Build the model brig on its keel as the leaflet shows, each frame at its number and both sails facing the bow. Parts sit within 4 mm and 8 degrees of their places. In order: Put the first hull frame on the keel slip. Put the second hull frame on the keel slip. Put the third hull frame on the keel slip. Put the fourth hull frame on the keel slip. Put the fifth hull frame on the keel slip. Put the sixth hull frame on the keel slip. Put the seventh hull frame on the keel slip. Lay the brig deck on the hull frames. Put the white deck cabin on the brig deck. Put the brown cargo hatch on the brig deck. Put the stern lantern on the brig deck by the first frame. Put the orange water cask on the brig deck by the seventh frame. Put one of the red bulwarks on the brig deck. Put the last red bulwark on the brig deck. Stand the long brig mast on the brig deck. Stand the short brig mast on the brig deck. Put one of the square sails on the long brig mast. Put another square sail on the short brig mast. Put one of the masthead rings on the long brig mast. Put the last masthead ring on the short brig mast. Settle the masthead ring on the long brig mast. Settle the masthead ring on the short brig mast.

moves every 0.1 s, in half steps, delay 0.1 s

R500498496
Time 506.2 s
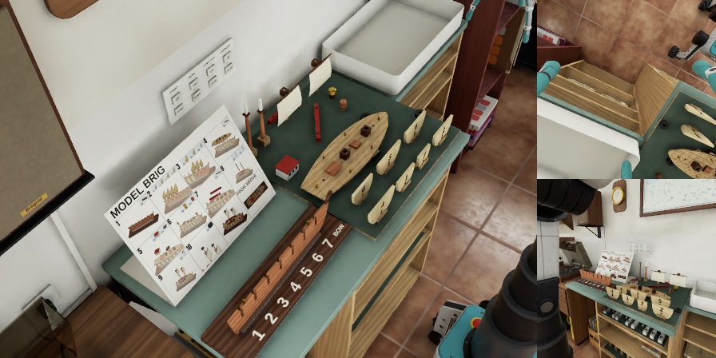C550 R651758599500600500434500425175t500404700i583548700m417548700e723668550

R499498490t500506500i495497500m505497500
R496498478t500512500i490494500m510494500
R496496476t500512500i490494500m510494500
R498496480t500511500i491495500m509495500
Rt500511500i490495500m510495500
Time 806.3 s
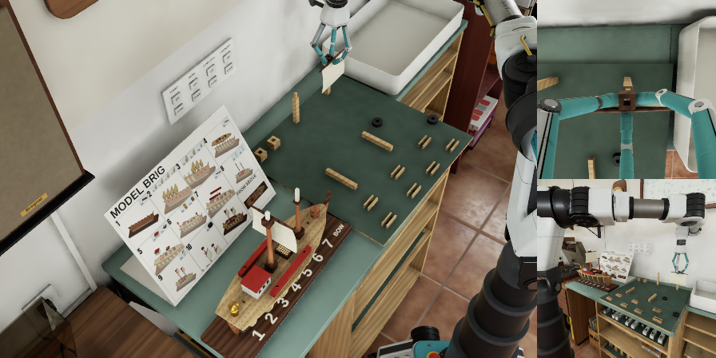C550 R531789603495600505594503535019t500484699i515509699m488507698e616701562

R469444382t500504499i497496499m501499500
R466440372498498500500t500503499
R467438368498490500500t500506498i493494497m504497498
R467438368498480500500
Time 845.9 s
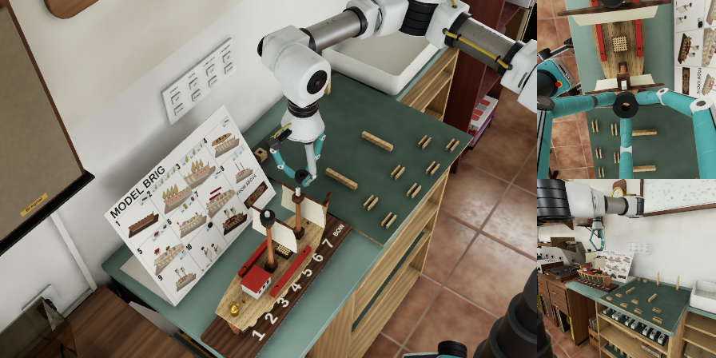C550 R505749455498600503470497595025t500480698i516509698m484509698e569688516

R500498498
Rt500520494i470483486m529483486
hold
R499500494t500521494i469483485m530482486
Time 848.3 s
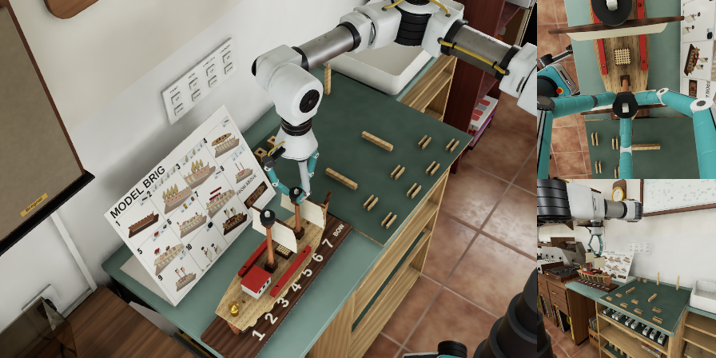C550 R502758452498600500469500595025t500479698i516508698m484508698e567692514

hold
R504500498
R502500498
hold
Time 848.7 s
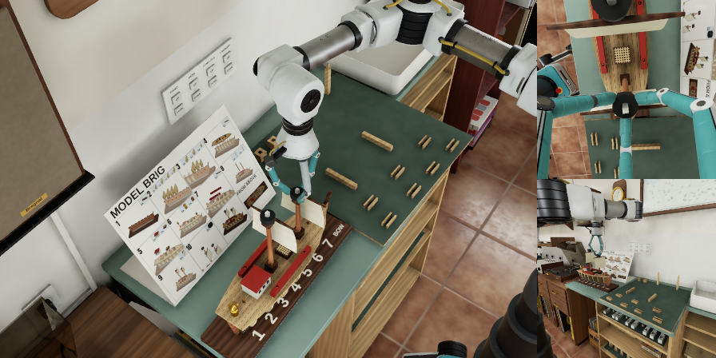C550 R502758452498600500469500595025t500479698i516508698m484508698e567692514

hold
hold
Rt500516496i478487491m522487491
Rt500505499i492496498m508495498
Rt500499500i500501500m499500500
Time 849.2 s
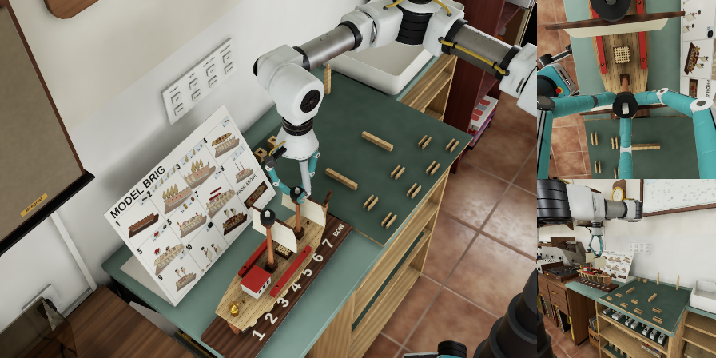C550 R502759452498600500469500595026t500479698i516508698m484508698e567692514

Ri501501500m499501500
Rt500499500i501501500m499501500
Rt500498500i501501500m499501500
Rt500497500i502501500m498501500
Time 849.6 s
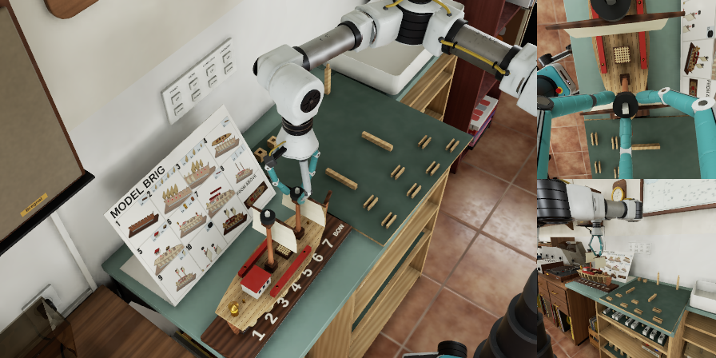C550 R502759452498600500469500595030t500477698i518510698m482510698e567692514

hold
Ri504502500m497502500
Rt500499501i504502501m497503501
Rt500498501i503502501m497503501
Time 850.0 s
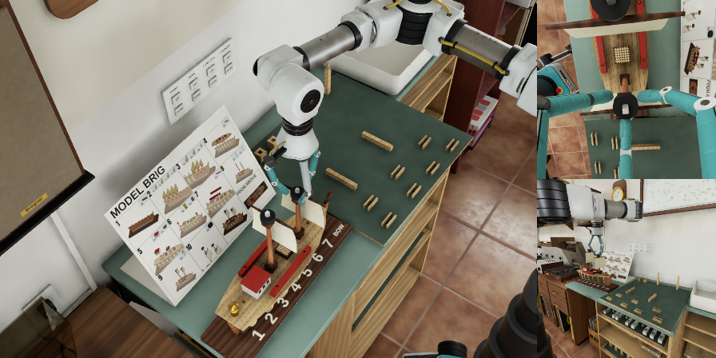C550 R502759452498600500469500595036t500474698i521511698m479511698e567692514

hold
Ri501501500
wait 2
R502474496m499500500
R502452496t500497500i503502500m497502500
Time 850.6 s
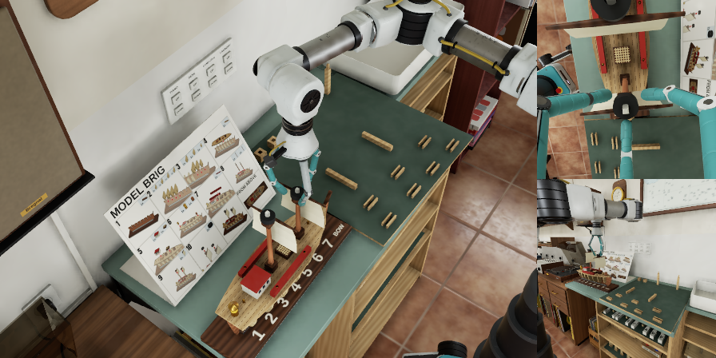C550 R502758452498600500469500595042t500473699i524514699m476514699e567692514

R504434496500494500500t500491500i507504500m492504500
R507430495500486500500t500486500i512507500m488507500
R515430489500474500500t500485500i513508500m487508500
R522430484500462500500
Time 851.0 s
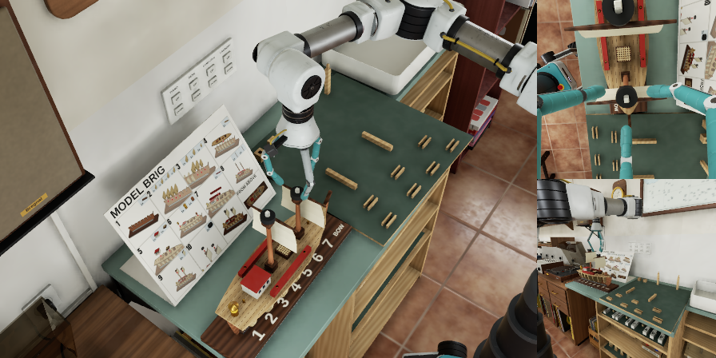C550 R503749452498600499465500594065t500460699i533519699m467519699e567689514

R530436479502454500500
R535444473502450500500
R541452470500450500500
R546462466500450500500
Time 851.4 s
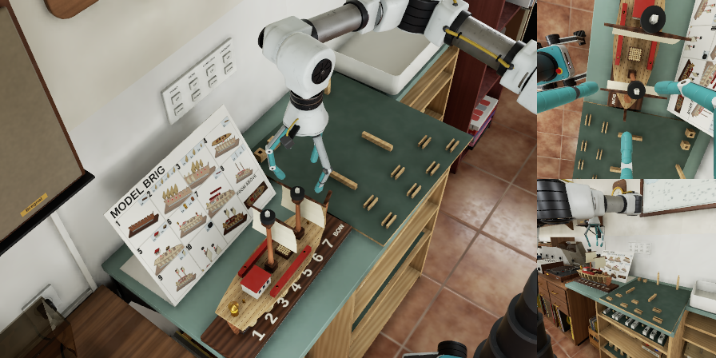C550 R507739449498600499443499582080t500454699i540523699m460523699e568684513

R552470463500452500500
R554476457500452500500
R554482457500458500500
R548486459500464500500
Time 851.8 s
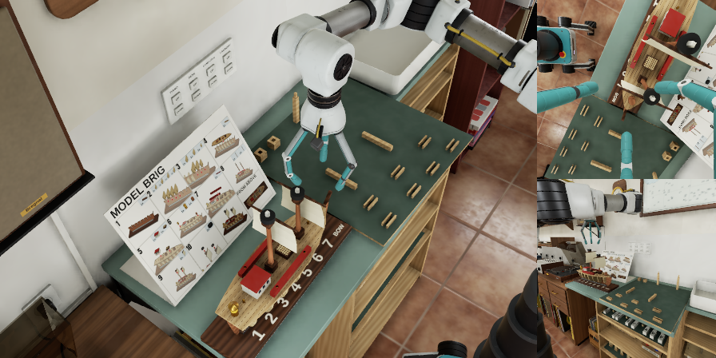C550 R515734443498600499423499563080t500454699i540523699m460523699e568682513

R535490471
R520494484500488498500
hold
hold
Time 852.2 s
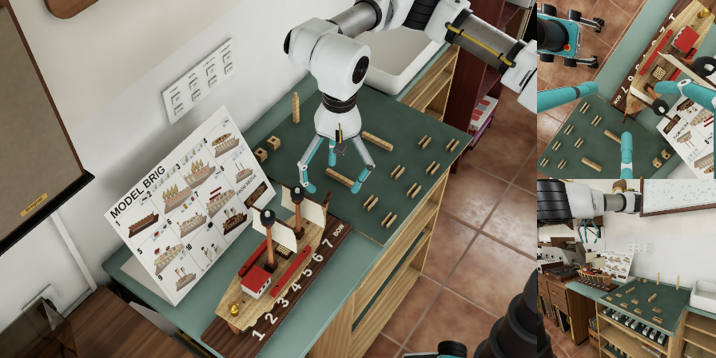C550 R521733439498600498415499553080t500454699i540523699m460523699e568682513

hold
hold
R483502492500502500500t500506500i495497500m505497500
R461506488500504500500t500511500i490494500m510494500e485498484
R434512479498510500500t500512500i490494500m510494500
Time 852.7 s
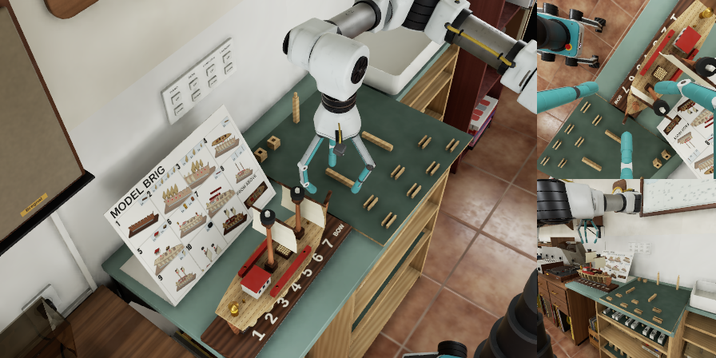C550 R520733439499600498415500553073t500457699i537522699m463522700e566682511

R414518473498514502500t500511500i490494500m509494500
R400524470496518502500t500507499i491495498m509495498
R392528469496520502500t500501500i499499500m501499500
R394530469496520502500t500503499i496498499m504498499
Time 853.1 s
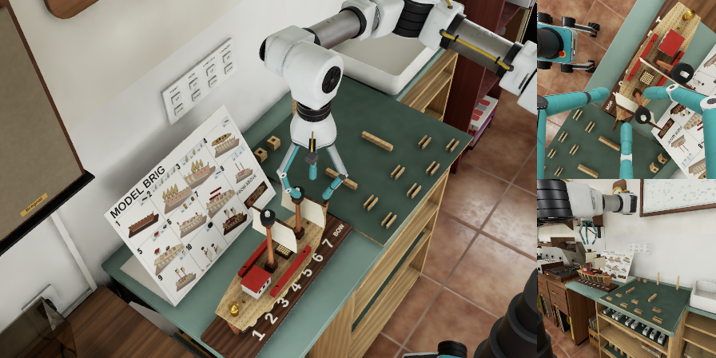C550 R508736436499600497419501558047t500470699i526515699m474515699e562682506

R404530470496518502500t500512498i486492497m514492497
R424524476498514502500t500503500i497498500m504498500
R445520483t500496502i505503502m495503502
R469512489
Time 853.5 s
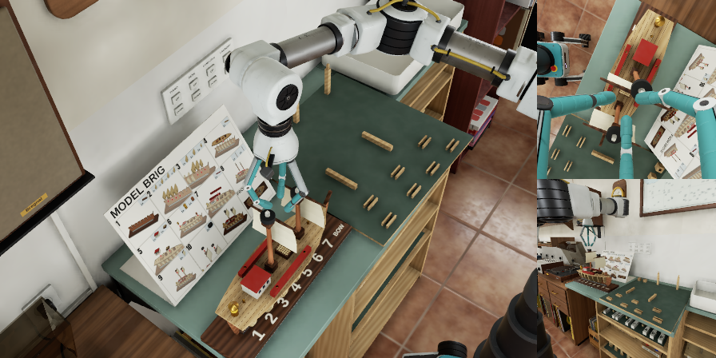C550 R491741431499600495425502566027t500478698i516509697m484509697e555685496

hold
Rt500499500
hold
hold
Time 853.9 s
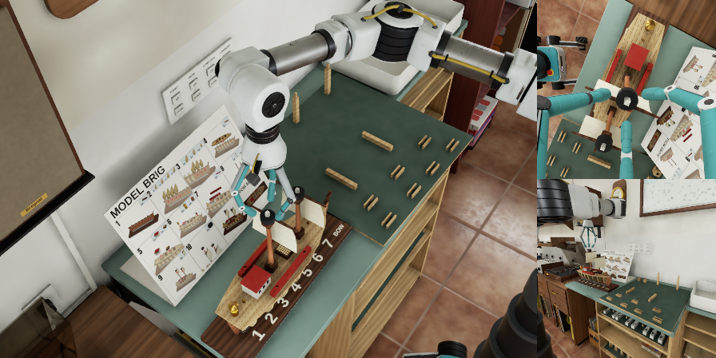C550 R487743430498600495426502567045t500471700i525515700m475515700e553686493

hold
R500510496504502500500
R500522496506502499500
R499530494508500497500
R499528494
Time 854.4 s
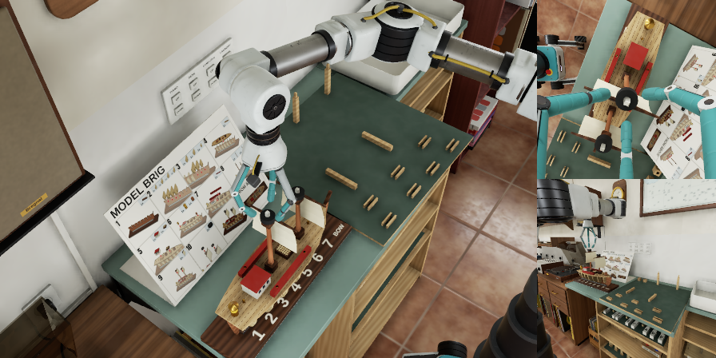C550 R487745430498600497427501568046t500471700i525515700m475515700e552687492

R501522494506500499500
R502516496
hold
hold
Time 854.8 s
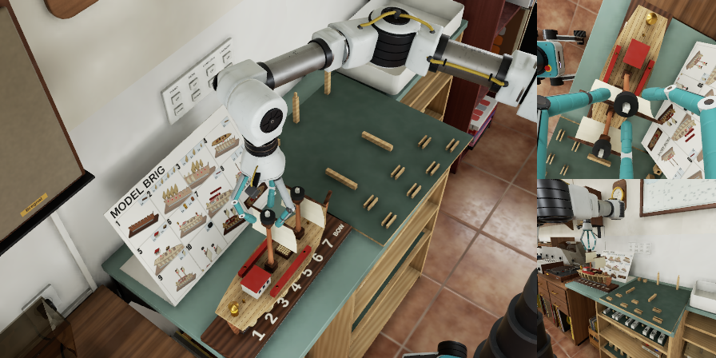C550 R487749430499600500427500568046t500471700i525515700m475515700e552687491

R500500496
Rt500504500i498498500m503498500
Rt500506500i496497500m505497500
Rt500506500i496497500
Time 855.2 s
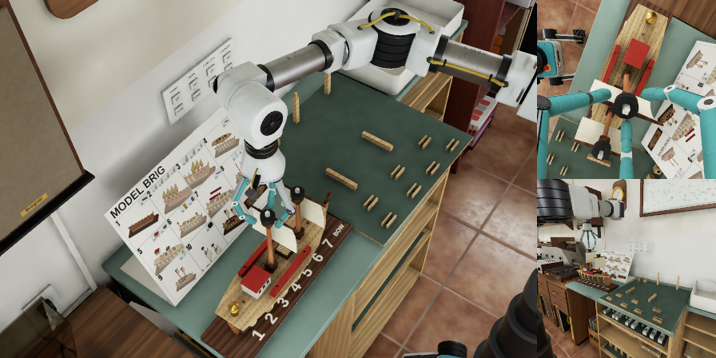C550 R487749430499600500427500568042t500473700i524514700m476514700e551688491

R502498498t500506500i495498500m505497500
Rt500502500i499500500m502499500
Rt500508497i491495497m510494497
Rt500513496i484491495m516491495
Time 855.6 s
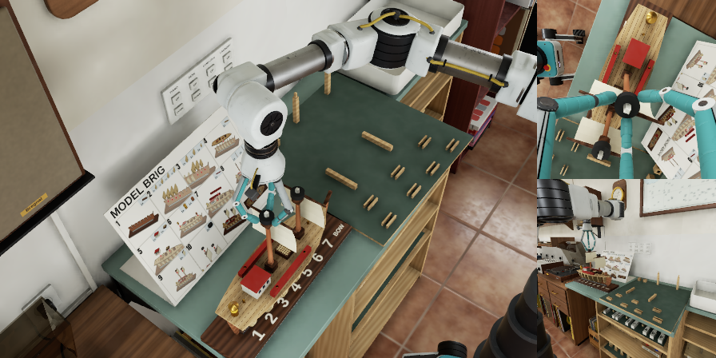C550 R487749430499600500427500568029t500480699i519511699m482510699e552688491

R501498494
R499498492m514492495
R497498488t500509498i488492496m513493496
R495498487t500508498i489493496m511494496
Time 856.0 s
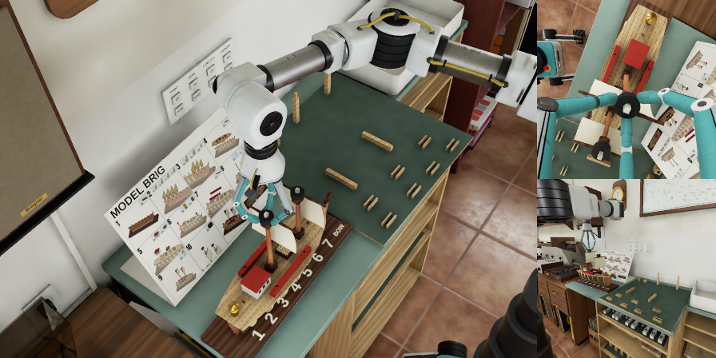C550 R486749430499600500427500568026t500482699i518511699m483510699e551688490

R495498487t500507498i490494497m510494497
R497498488t500506498i492495497m508495497
Rt500505499i492495498
Ri493496498m507496498
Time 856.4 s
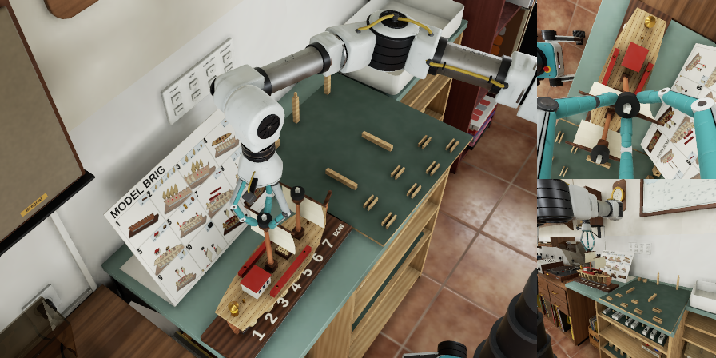C550 R485750428499600500427500568027t500481699i518511699m483510699e550688488

R502498498i492495498m509496498
R506498503m508496498
R508498505i493496498
R508498505t500504499i494496498m506497498
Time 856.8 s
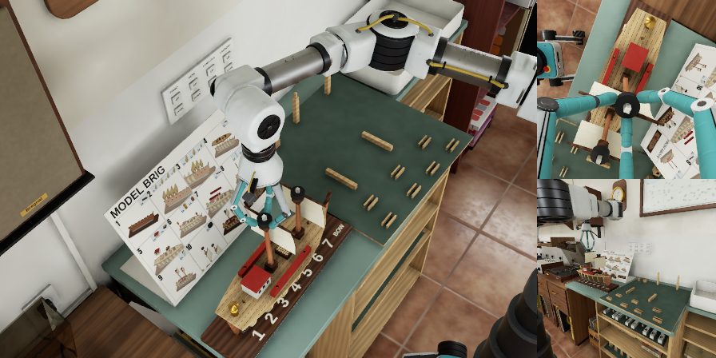C550 R486750428499600500427499568027t500481699i518510699m483510699e551688488

R506498505i495497498m505497498
Rt500503499
hold
Rt500504499i494496498m506497498
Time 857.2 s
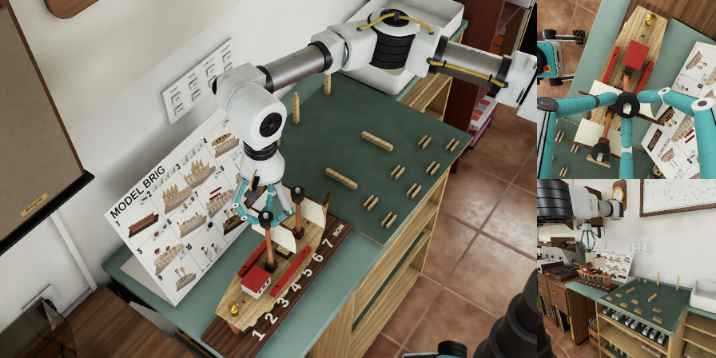C550 R486750429499600500427499568028t500481699i518511699m483510699e551688490

Rt500507498i491495497m509495497
Rt500508498i490494497m510495497
hold
hold
Rt500504499i495497499m505497499
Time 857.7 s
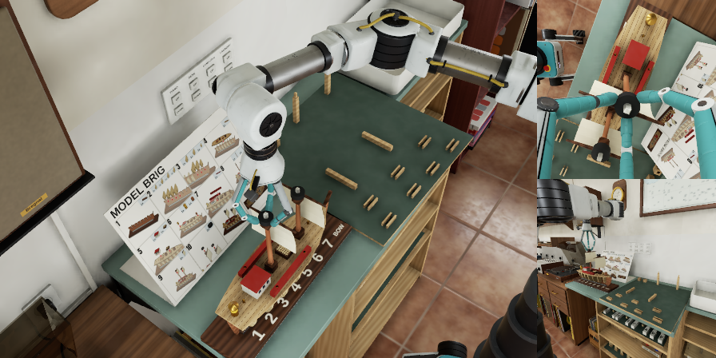C550 R486750429499600500427500568027t500481699i518510699m483510699e551688490

Rt500499500i499500500m500499500
Ri501500500m499500500
Rt500498500i501501500m499501500
Rt500498500i502501500m498501500
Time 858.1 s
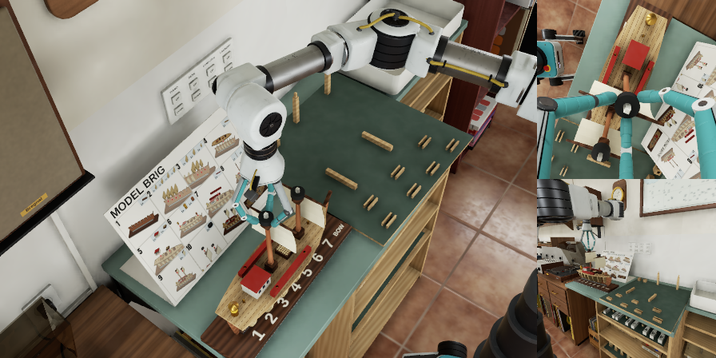C550 R486750429499600500427500568030t500479699i519511699m481511699e551688490

Rt500497500i502501500m498501500
Rt500494500i504502500m495503500
hold
hold
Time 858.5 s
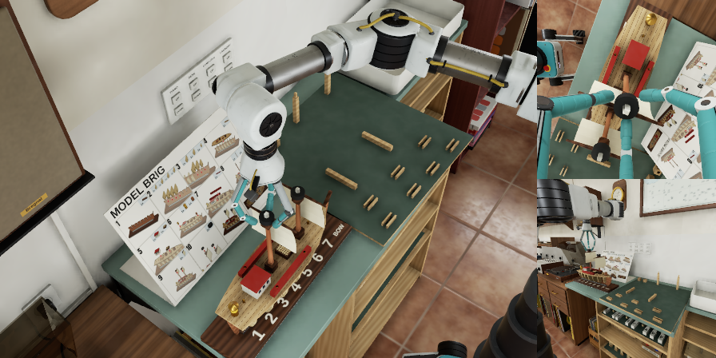C550 R486750429499600500427500568039t500474699i522513699m478513699e551688490

Rt500499500
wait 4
R504498496
hold
hold
hold
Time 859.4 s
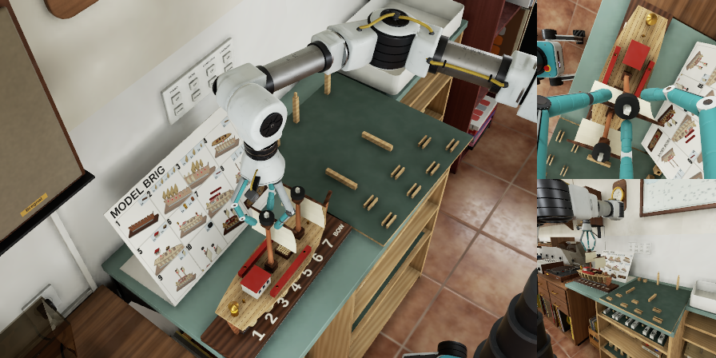C550 R487750429499600500427499568042t500473699i524514699m476514700e551688490

R502498498
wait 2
R502480496
R502462498
R504454500
R507460507500502500500t500498500i502501500m498501500
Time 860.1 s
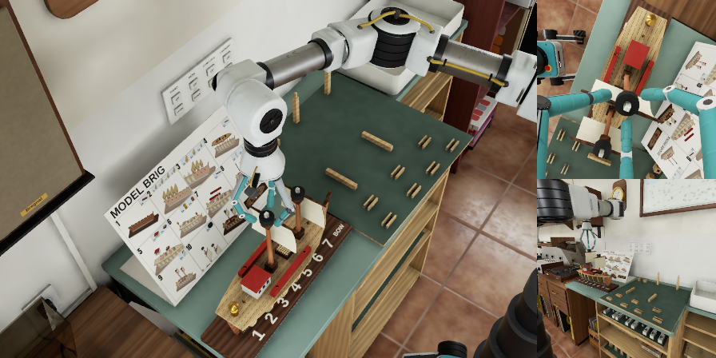C550 R487746429499600500427500568042t500473699i524514699m476514700e551687490

R516474522500506500500
R526486541498510500500
R546500563496518500500
R563514579496526502500
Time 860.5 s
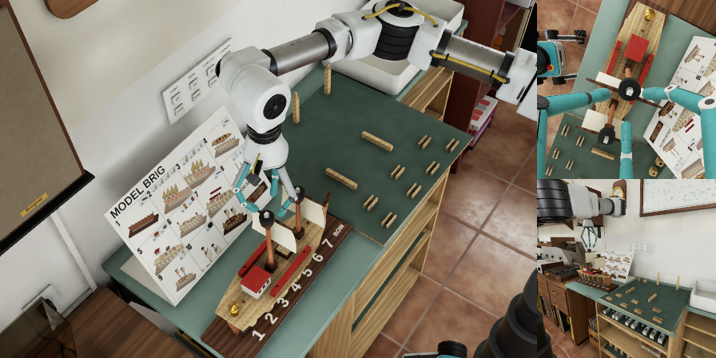C550 R489743433499600499429500570046t500471699i525515699m474515700e553684493

R572530585494530501500
R570540581496528502500
R556542566496520500500
R539536548498512500500
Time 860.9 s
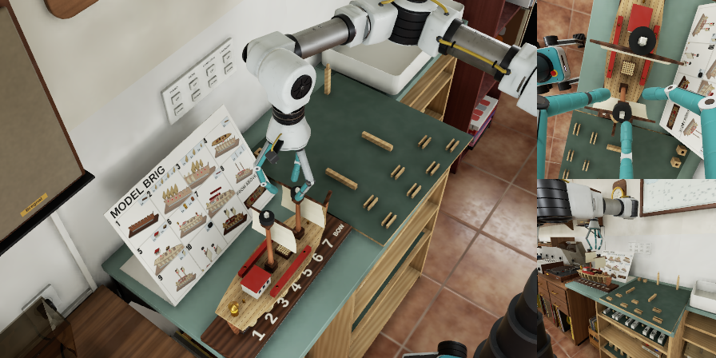C550 R499747447497600497441501581046t500471699i526515699m474515700e563688509

R520524526
hold
R504502500
hold
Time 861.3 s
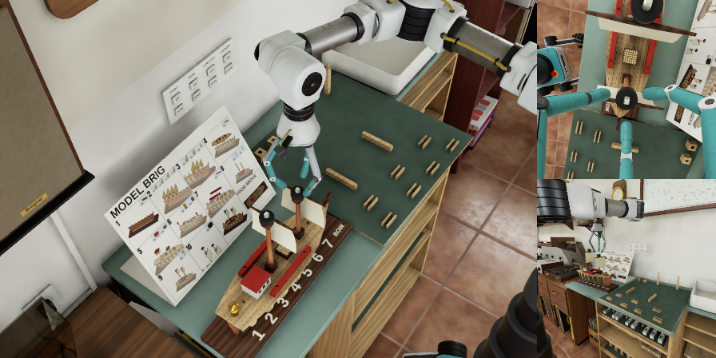C550 R503752452497600496444502583046t500471699i526515699m474515700e568691516

hold
R502510496502502498500e498498498
R500522496504502496500
R499530494506500497500
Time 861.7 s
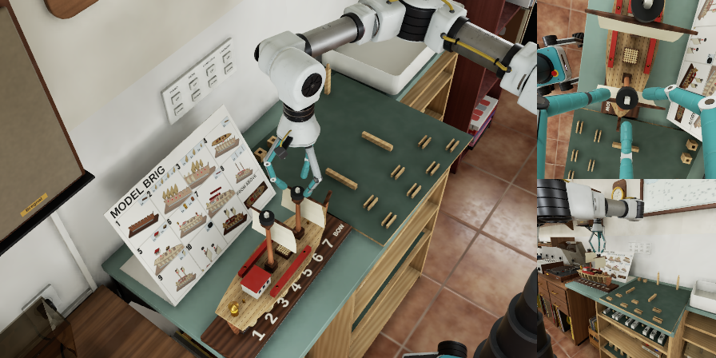C550 R503753452498600497444502583046t500471699i526515699m474515700e568691515

R498530496506500497500
R500524496
R502516496504500498500
R502508496
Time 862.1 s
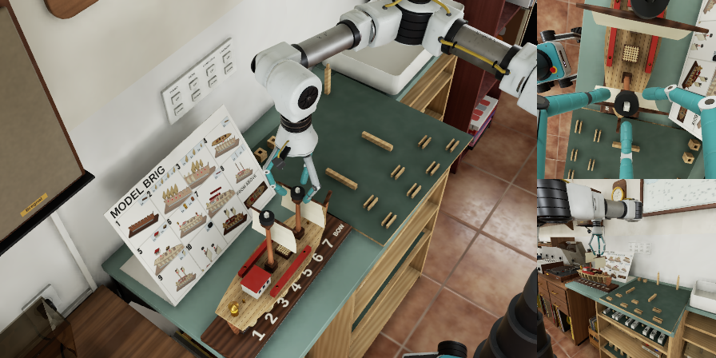C550 R503757452500600499444500583046t500471699i526515699m474515700e567692514

hold
hold
Rt500502500i498499500m503499500
Rt500508500i496498500m504497500
Rt500504500m504497500
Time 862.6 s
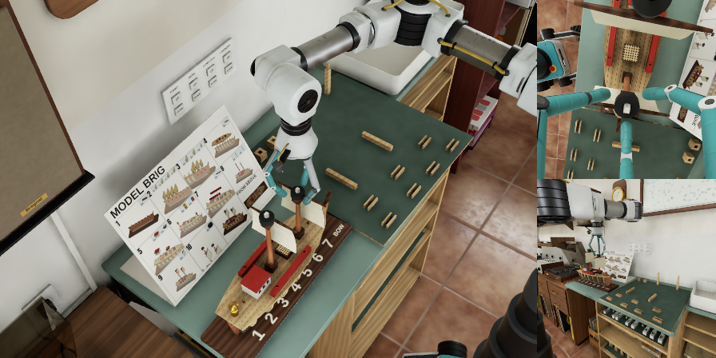C550 R503758452500600500444500583046t500471699i525515699m475515700e566692514

Rt500504500i496498500m504497500
Rt500504500i496497500m505498500
Ri496497500m504498500
Rt500506498i492495497m509495497
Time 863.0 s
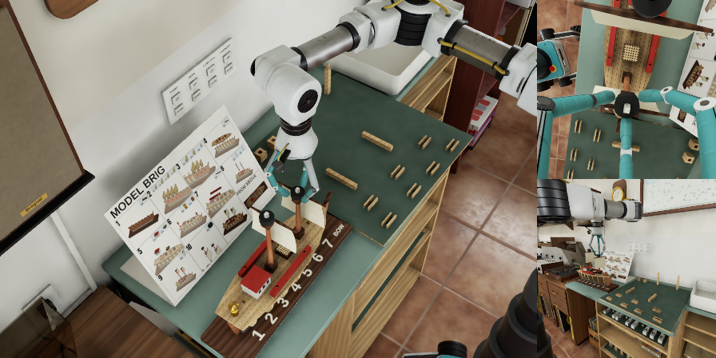C550 R503758452500600500444500583031t500479699i519511699m481511700e566692514

Rt500513496i483490494m517490494
Rt500516495i479488492m521488492
R500498496t500514495i481489493m519489493
R499498494t500513496i483490494m518490494
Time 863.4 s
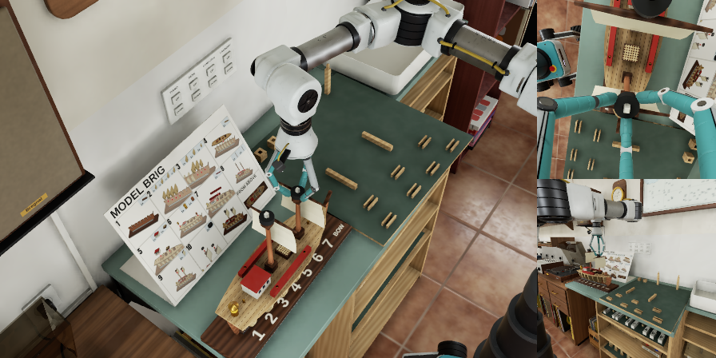C550 R503758452500600500444500583026t500481699i517510699m483509699e566692514

R497498490t500511496i484491494m516491494
R497498488t500511497
R497498488
R499498490t500512497i483489494m518490494
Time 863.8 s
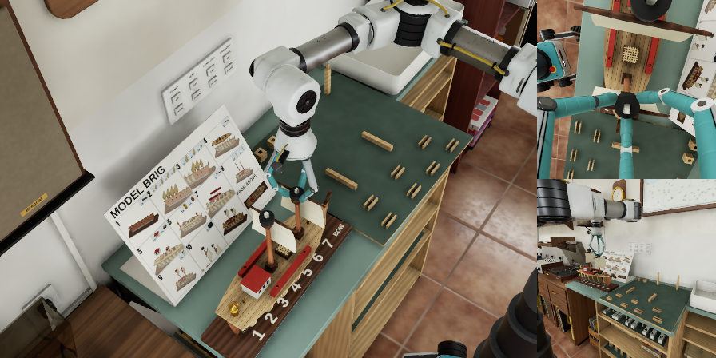C550 R502758451500600500444500583026t500481698i517510699m483510699e566692513

R499498492
hold
R502498498i484491494m516491494
R506498501t500511497i485491495
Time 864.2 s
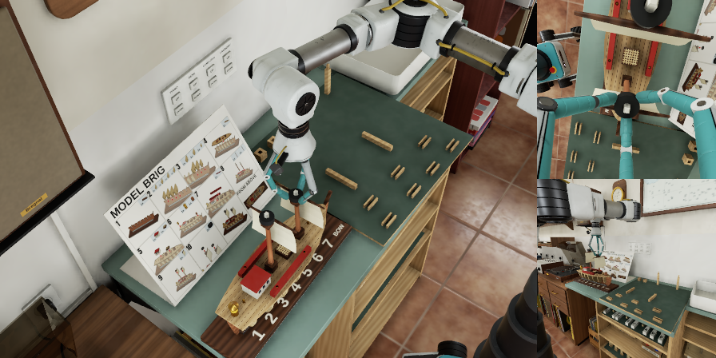C550 R502758450500600500444500583026t500481698i517510699m483509699e565692512

R508498503t500510497i486492495m515492495
R508498505m514492495
hold
hold
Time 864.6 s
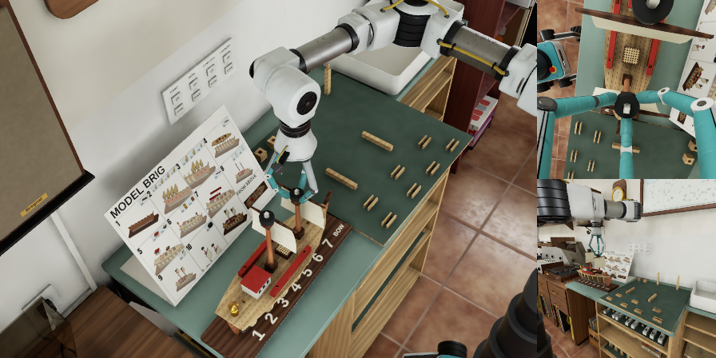C550 R502758451500600500444500583026t500481698i517510699m483510699e566692513

hold
hold
Rt500505499i493496498m507496498
Rt500501500i500500501m500500501
Rt500499500i501500500m499500500
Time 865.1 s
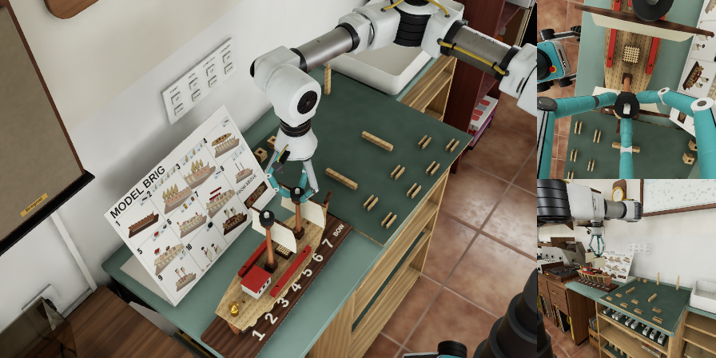C550 R503758452500600500444500583027t500480699i518510699m483510699e566692513

Rt500498500i501501500m499501500
Rt500498499i501501499m499501499
Rt500498500i502501500m498501500
Rt500495500i504502500m495503500
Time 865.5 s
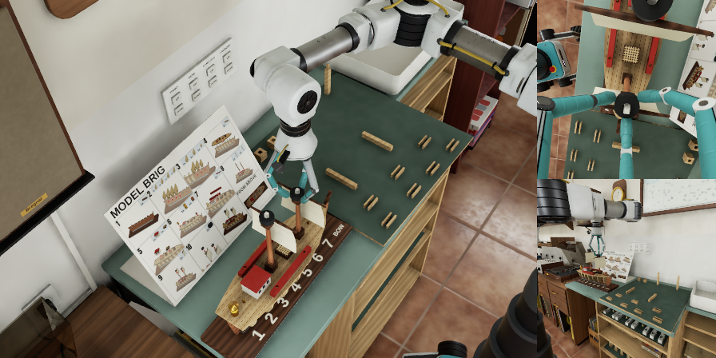C550 R503758452500600500444500583032t500478698i520511699m481511699e566692513

Rt500495501
Ri503502500
hold
Rt500499500
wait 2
